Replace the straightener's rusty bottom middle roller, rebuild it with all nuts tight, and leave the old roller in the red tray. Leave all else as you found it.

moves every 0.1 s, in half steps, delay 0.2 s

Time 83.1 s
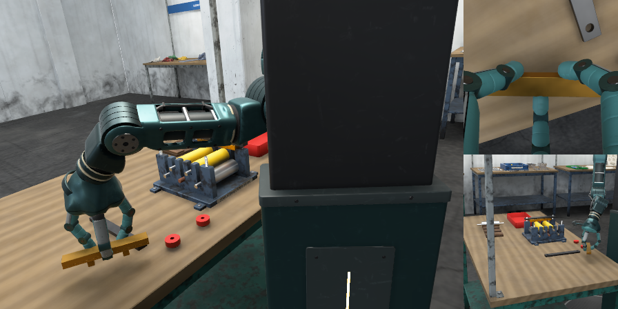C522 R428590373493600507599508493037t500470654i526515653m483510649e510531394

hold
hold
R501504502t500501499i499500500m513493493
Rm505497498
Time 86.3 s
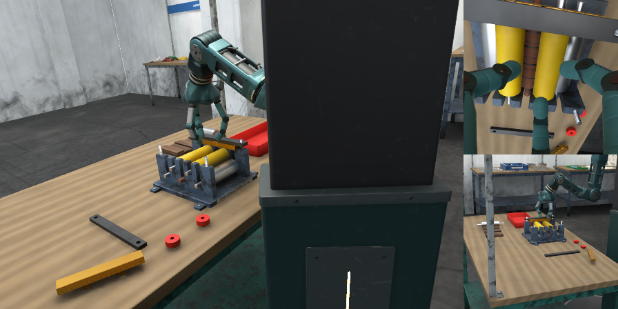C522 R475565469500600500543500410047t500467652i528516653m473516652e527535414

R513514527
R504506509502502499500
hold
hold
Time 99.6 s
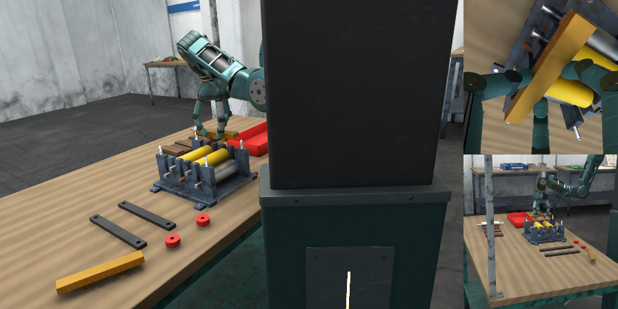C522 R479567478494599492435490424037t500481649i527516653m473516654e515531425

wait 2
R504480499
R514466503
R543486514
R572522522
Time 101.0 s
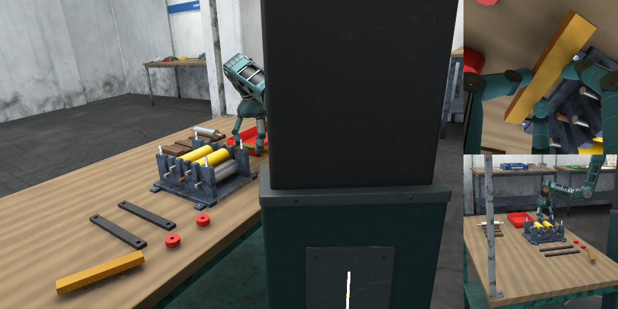C522 R508589487493599492436489424037t500481649i527516653m473516654e529534418

R500524500
hold
R499500498
hold
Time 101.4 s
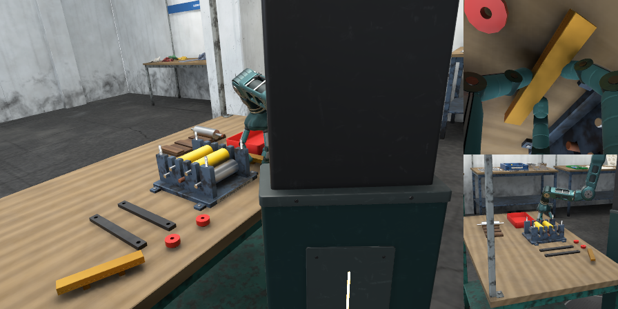C522 R510595487492599492436489424037t500481649i527516653m473516654e530534418

R500502500t500515492i495497498m504498499
Rt500505498i498499500m501499500
Rt500499500i501500500m499500500
Rt500499500i501501500m499501500
Rt500499499i502501500m498501500
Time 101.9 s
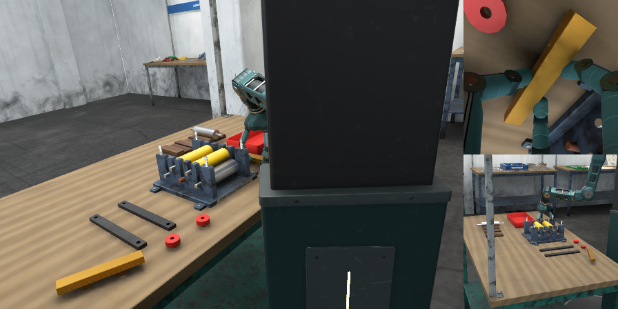C522 R510595487492599493436489424038t500480650i527516653m473516654e530534418

R500500500t500499499i503502500m497502500
R500494500t500494501i505503500m495503500
R500476500t500490502m497502499
R499456498t500490503i502501500m500500499
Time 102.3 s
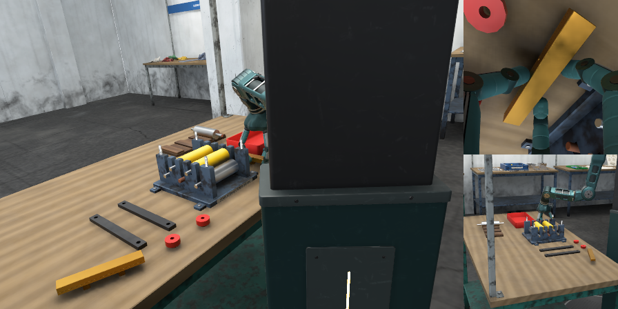C522 R510595487492599492436489424043t500477649i529517653m471517654e530534418

R498438487502492499500i499499500
R496426472502484496500i497498500
R491420453502476496500
R488418443503470498500t500499500
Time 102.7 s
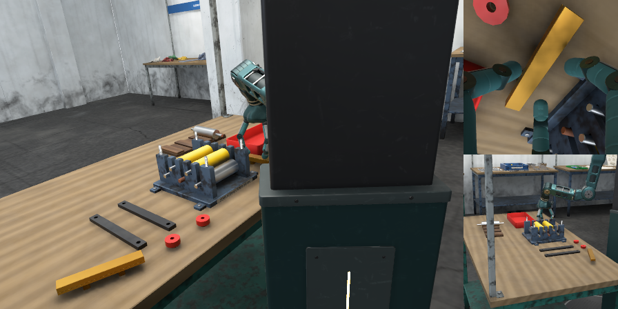C522 R510585486493600493438490422053t500467652i532518653m469518653e531535416

R488420436503466498500
R488426431505464497500
R486448421505464497500
R484472407503466498500
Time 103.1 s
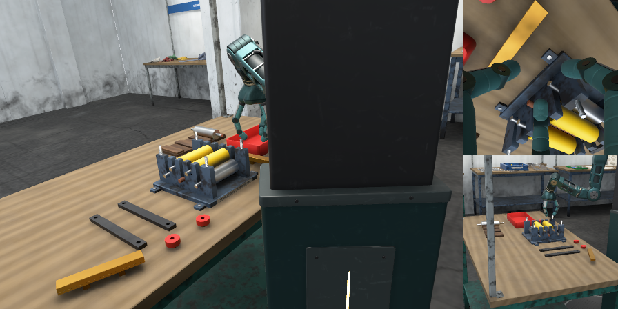C522 R507568474497600496456495410052t500466652i530517653m469518653e534536408

R483488398503466498500
R484494400503468498500
R486496418502476499500
R489498440500486500500
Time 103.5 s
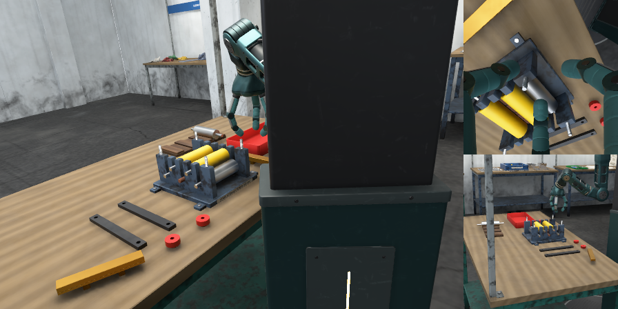C522 R504562457500600499477499403052t500466652i529517653m469518653e541535399

R492500469500494500500
hold
R498500501498500501500
R500500500
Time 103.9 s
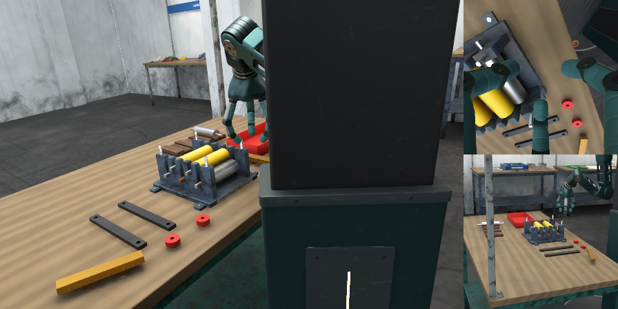C522 R502562444500600501489501401052t500466652i529517653m469518653e551534396

hold
B501500500
B508500496
B522500490
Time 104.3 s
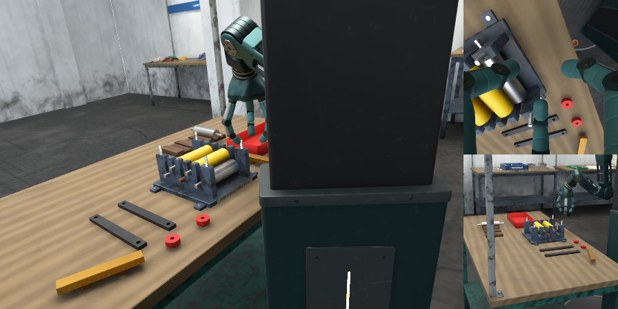C522 R502562444500600500489500401052t500466652i529517653m469518653e550534396

B537499483
B550499478
B558499476
B561499475
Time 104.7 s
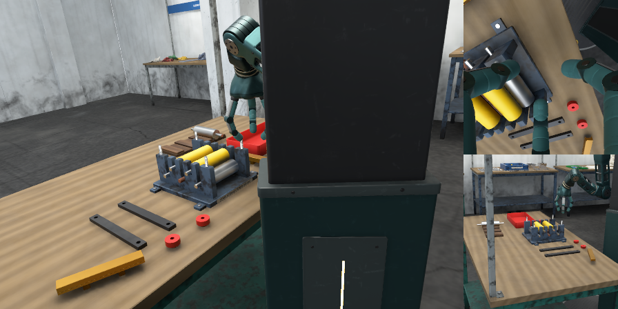C522 R505561454500600501486501401052t500466652i529517653m470518653e553534409

B558499474
B551499477
B539499482
B524500489
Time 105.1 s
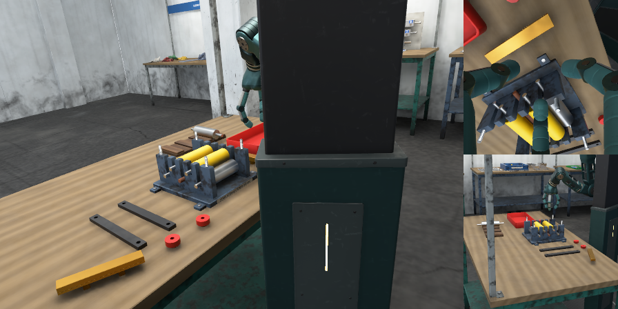C522 R513562480500600500479500402052t500466652i529517653m470518653e556534426

B509500497
B502500506
B502500515
B505500526
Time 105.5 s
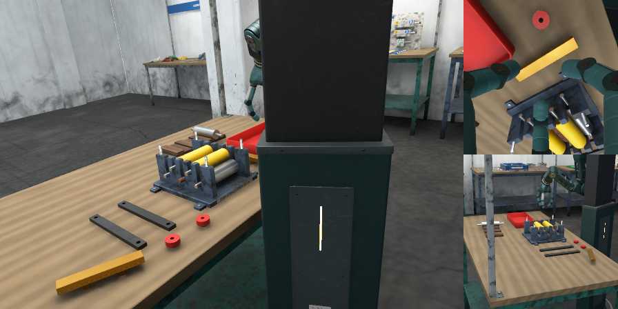C522 R518562492500600499476499403052t500466652i529517653m470518653e559534437

B508500535
B511500543
B513500551
R497500499500498500500 B514500559
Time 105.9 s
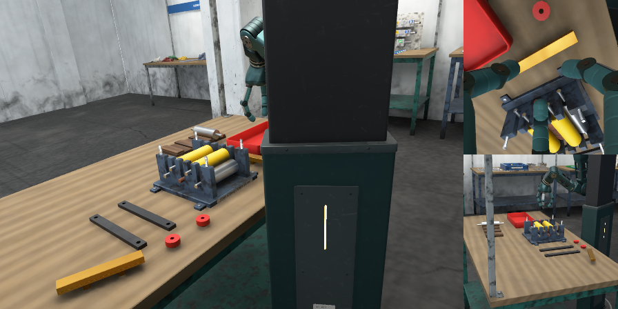C522 R513562491500600500484500401052t500466652i529517653m470518653e559534441

B515501566
B516501572
B517501576
B519501579
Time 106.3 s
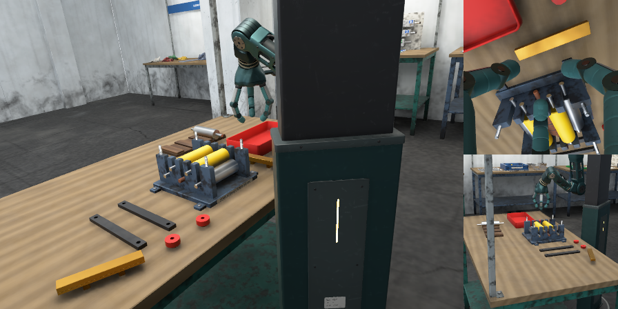C522 R503562491500600500502500400052t500466652i529517653m470518653e557534451

B520501583
B520501586
B520502587
B520502587
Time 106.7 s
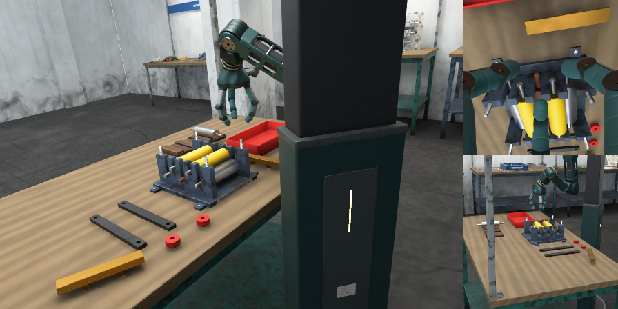C522 R491562489500600500525500403052t500466652i529517653m470518653e552534462

B520502585
B519502582
B518501578
B517501572
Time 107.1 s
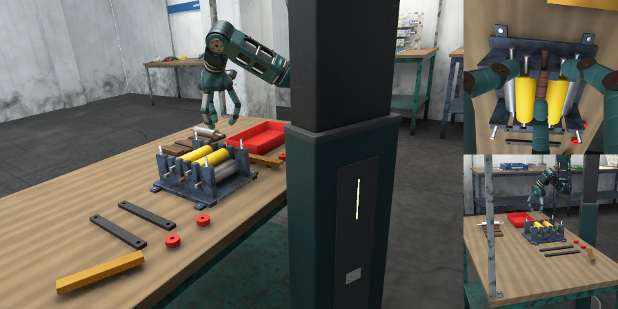C522 R479562483500600500548500412052t500466652i529517653m470518653e545534472

B516501567
B515501561
B513501554
B510501545
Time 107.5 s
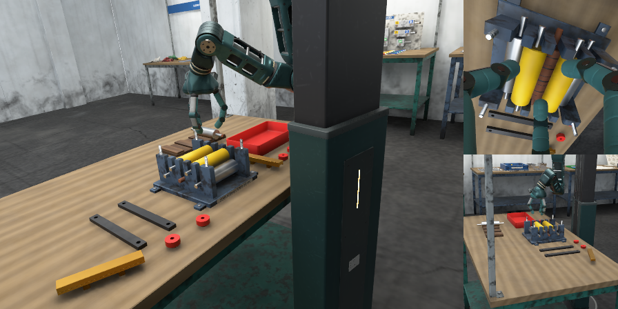C522 R470562476500600500565500424052t500466652i529517653m470518653e537534478

B508501537
B507501528
B505501519
R501500502 B502500509
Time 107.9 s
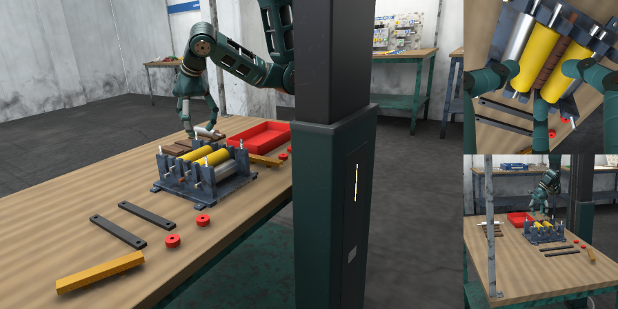C522 R465562471500600500573500432052t500466652i529517653m470518653e533534481

R501500502500502500500
hold
hold
hold
